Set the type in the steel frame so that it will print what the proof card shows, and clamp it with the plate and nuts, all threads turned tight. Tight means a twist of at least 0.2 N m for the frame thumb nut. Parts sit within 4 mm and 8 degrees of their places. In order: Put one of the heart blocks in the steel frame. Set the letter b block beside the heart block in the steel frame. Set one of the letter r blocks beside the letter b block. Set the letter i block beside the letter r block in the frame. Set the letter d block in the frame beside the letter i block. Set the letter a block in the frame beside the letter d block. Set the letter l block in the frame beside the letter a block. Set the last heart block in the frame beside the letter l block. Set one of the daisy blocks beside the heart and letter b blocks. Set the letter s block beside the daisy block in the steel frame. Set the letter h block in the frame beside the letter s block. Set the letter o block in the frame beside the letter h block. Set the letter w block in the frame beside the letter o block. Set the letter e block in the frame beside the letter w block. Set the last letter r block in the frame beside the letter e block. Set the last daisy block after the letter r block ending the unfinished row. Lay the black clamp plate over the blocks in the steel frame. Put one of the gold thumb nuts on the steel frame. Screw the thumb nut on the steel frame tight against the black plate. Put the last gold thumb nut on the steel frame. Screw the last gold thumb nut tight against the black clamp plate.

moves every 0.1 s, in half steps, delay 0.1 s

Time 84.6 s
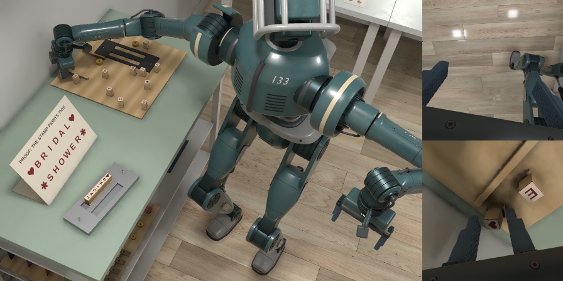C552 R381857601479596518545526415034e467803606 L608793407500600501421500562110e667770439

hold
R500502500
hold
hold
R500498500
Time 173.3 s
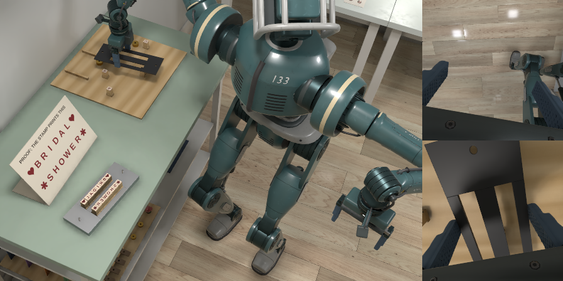C552 R438846607500600502525498597087e477727613 L608793407501600501421500562110e667770439

R525500396498472499500e475488470
R525500398498472499500
R525500398499470497500
R523500397501470498500
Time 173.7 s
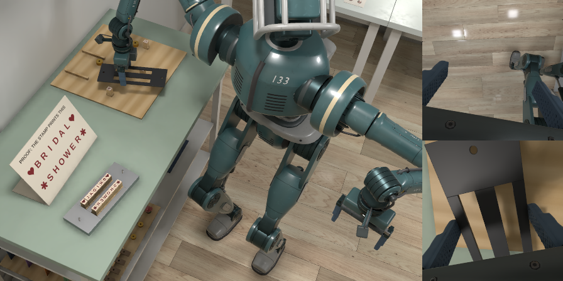C552 R443846585500600501504499600087e471724606 L608793407501600501421500562110e667770439

R521500396500470500500
R518500397498472499500e470532494
R517500395498472499500
R512500396498472499500
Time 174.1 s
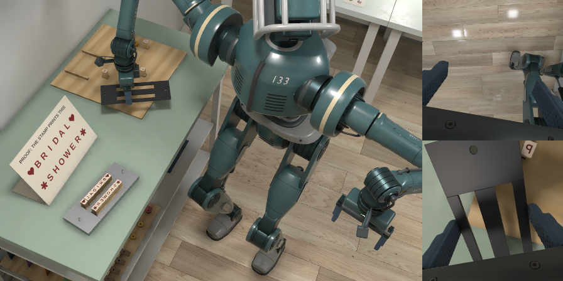C552 R447846562501600502482499598087e464727601 L608793407501600501421500562110e667770439

R508500396500470500500
R502502398500470500500
R499502399497472501500
R497500413497476501500
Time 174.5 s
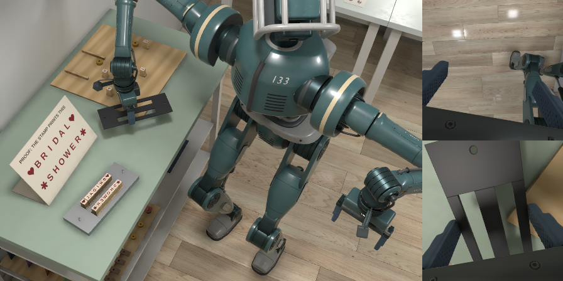C552 R448847540500600502461499592087e455745601 L608793407501600501421500562110e667770439

R492498427499480502500e496688503
R491500433500482500500e503674477
R489500420500478500500e499652439
R485500405500474500500
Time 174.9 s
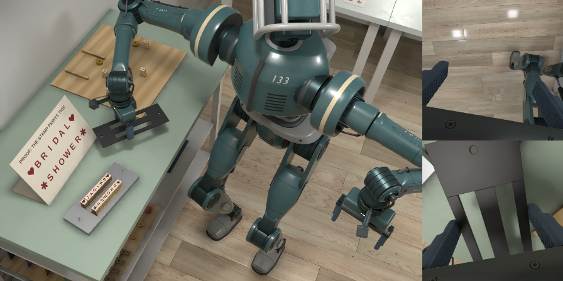C552 R447847524500600501448500585087e453781600 L608793407500600501422500562110e667770439

R481498396499472502500
R477498394499472502500
R474500395499472502500
R473500399498472499500
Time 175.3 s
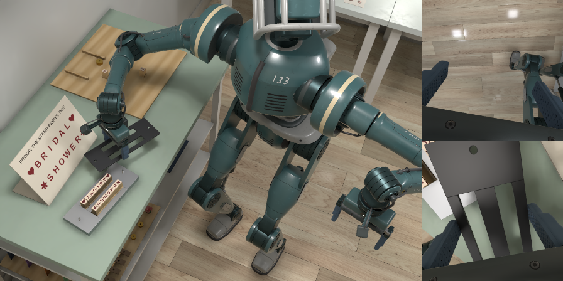C552 R443846502500600501431499572087e451803578 L608793407501600501421500562110e667770439

R471500398498472499500
R471500398497474501500
R471502398497480501500
R472506401499486502500
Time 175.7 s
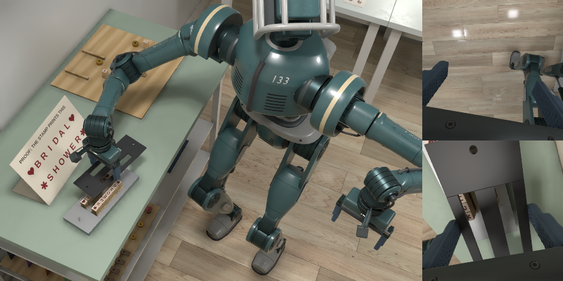C552 R437847480501600501418500557087e449806556 L608793407501600501421500562110e667770439

R475516416499490502500
R481530439
R487534469
R495530488
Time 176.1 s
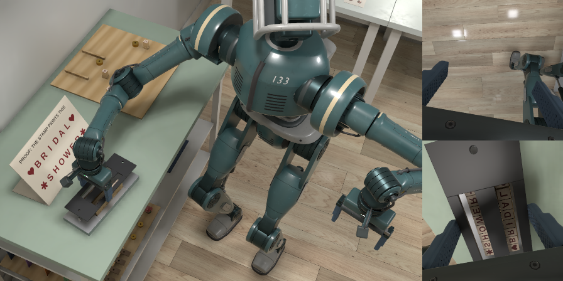C552 R433851464500600501414500552087e451804537 L608793407501600501421500562110e667770439

R498518499
hold
R499502502
hold
hold
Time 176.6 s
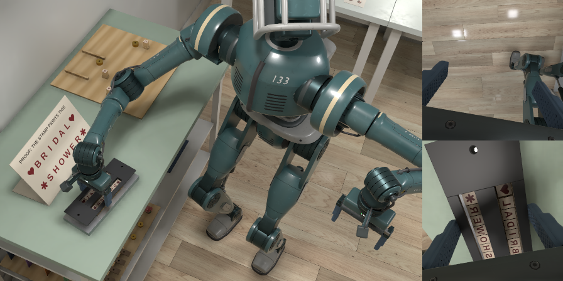C552 R433854464500600500415500552087e452805536 L608793407501600501421500562110e667770439

hold
R498500499
R498502499
R500504500499500502500
R500506500
R500506500
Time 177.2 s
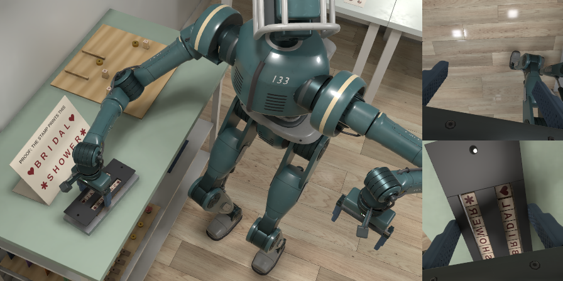C552 R432854463499600500415500552087e452805536 L608793407501600501421500562110e667770439

R500508500
R500508500
R500508500
R500508500
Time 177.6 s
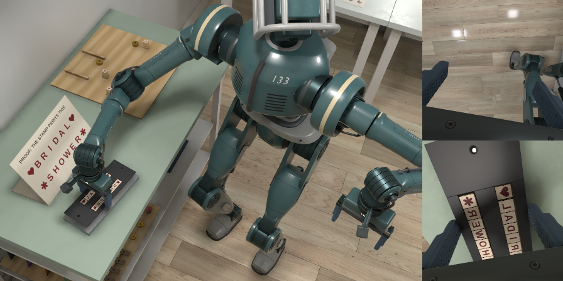C552 R432856464499600500415499552087e453806536 L608793407501600501421500562110e667770439

R500508500
R500508500
R500510500
R500510500
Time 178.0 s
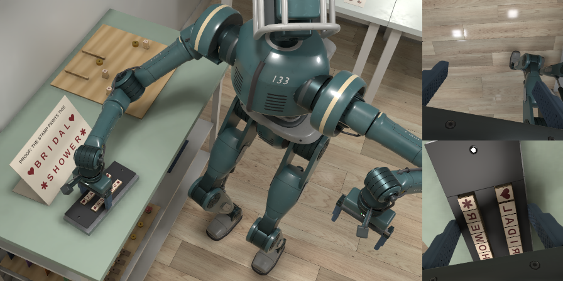C552 R433858464499600500415499552087e453806536 L608793407501600501421500562110e667770439

R500508500
R498508499
R500506500
R500504500
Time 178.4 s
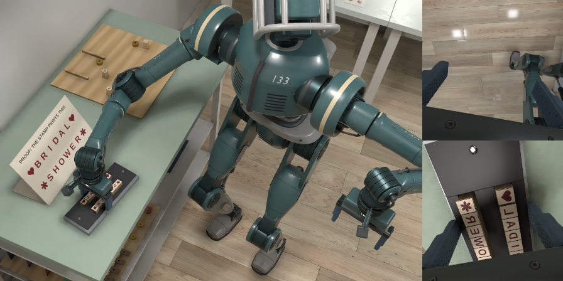C552 R433860463499600500415499552087e453807536 L608793407501600501421500562110e667770439

R500504500
hold
R500502500
hold
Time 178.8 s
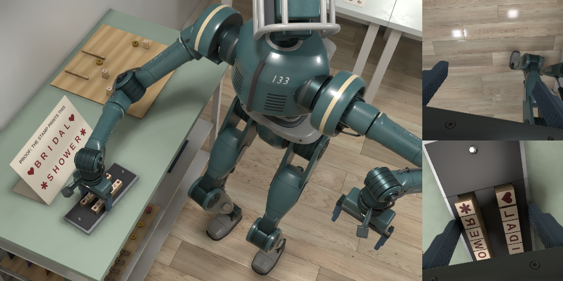C552 R433861463499600500415499552087e454807536 L608793407501600501421500562110e667770439

hold
R500502500498500499513
hold
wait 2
R500494500
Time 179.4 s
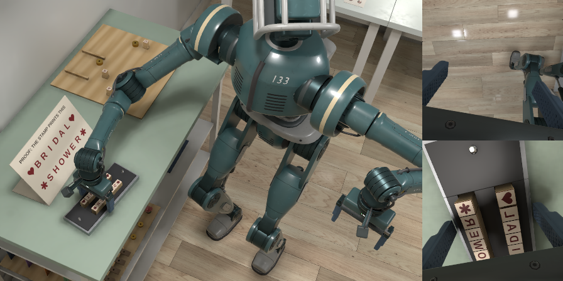C552 R433861463500600500415500552100e454807536 L608793407501600501421500562110e667770439

R500474500
R499454506500500500460
R500444522500500500460
R499448547500500500460
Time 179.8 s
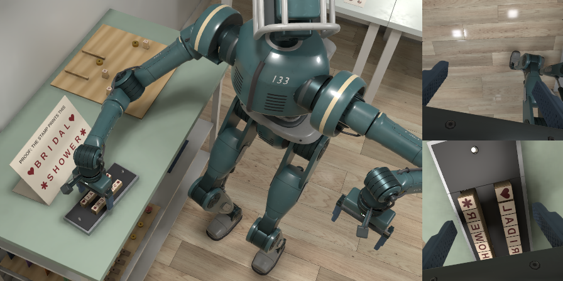C552 R432856464500600500415500552094e452806537 L608793407501600501421500562110e667770439

R498466584500498500460e483502579
R498484611500496500468
R498496624503492499500
R497500626503490499500
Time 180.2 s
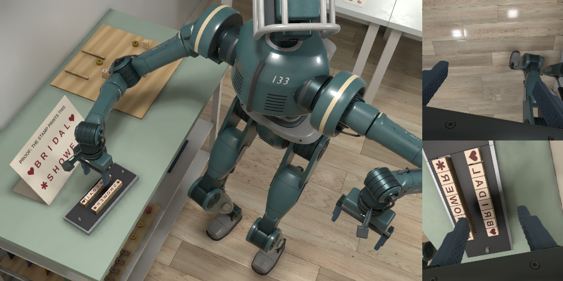C552 R432848480499600499414500551058e449805553 L608793407500600501421500562110e667770439

R497502626501490498500
R497502626501490498500
R497502626501492498500
R494502627501492498500
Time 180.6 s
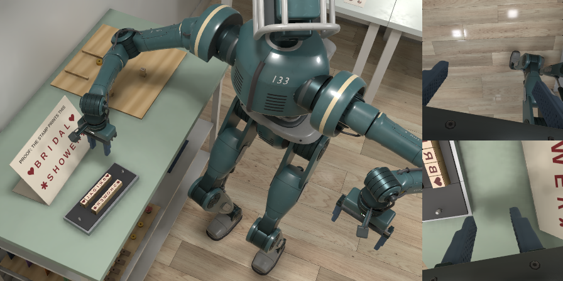C552 R431848507499600499411500545044e448797581 L608793407500600501421500562110e667770439

R491500625501490498500
R489500624501490498500
R488500622501490498500
R484498624501492498500
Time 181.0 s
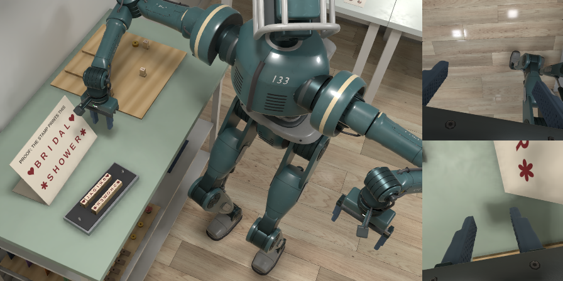C552 R429849534500600499408500539044e452770602 L608793407500600501421500562110e667770439

R479496626500492500500
R475496626500492500500
R472498622500492500500
R472500622500492500500
